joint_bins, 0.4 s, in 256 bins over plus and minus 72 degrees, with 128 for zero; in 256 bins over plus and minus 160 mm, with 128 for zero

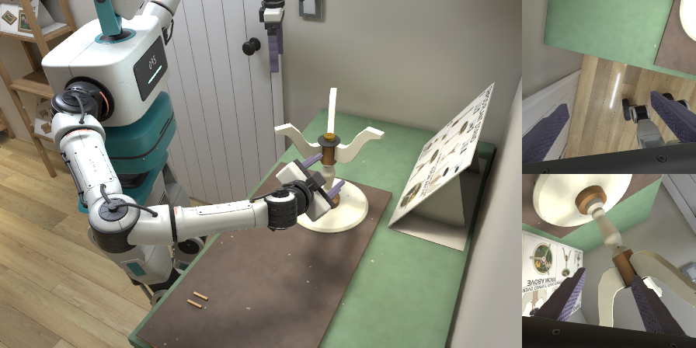R joints 66 55 -75 78 -32 47 -43, 601 -159 1008, 34 88 -32, -66 47 59, 72. L joints -29 135 35 102 127 -80 34, 432 297 1098, 0 0 -100, 0 -100 0, 128. Torso joints 384. Base. Camera 598 -972 1652, -15 77 -62, 99 14 -8

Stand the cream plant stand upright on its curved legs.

109 123 141 119 136 136 81 144 128 128 128 128 128 128 128 255 128 128 128 128
